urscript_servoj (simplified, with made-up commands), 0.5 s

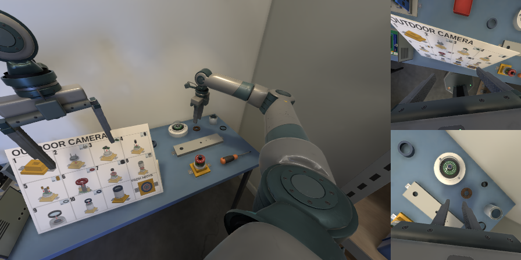R joints 84 72 -74 93 85 -92 6, 599 -549 123, 16 0 -99, 25 -97 4, 39. L joints 113 14 -85 97 -67 97 -95, 522 -20 289, 0 0 -100, 0 -100 0, 128. Torso joints 673. Base. Camera 118 -63 553, 57 -56 -60, -70 -72 0
right: servoj([1.4684, 1.2527, -1.2901, 1.6314, 1.4905, -1.6055, 0.1075])
right: rq_move(177)
left: servoj([1.9720, 0.2445, -1.4917, 1.6897, -1.1630, 1.6916, -1.6554])
left: rq_move(0)
set_torso([0.673])
set_base([0.000, 0.000, 0.0000])

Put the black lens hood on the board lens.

right: servoj([1.4737, 1.0926, -1.2691, 1.1846, 1.3748, -1.5312, 0.2252])
set_base([0.000, 0.000, 0.0001])
